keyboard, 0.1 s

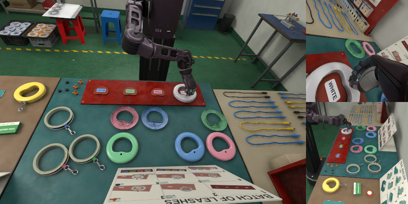R 258 582 566, 0 100 0, 55 0 -84, 12, tips 13 26 104, 20 51 105, 6 50 106, -8 34 50, -18 34 45. Base. Camera 648, 8 77 63, 100 -10 0

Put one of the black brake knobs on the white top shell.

> x12
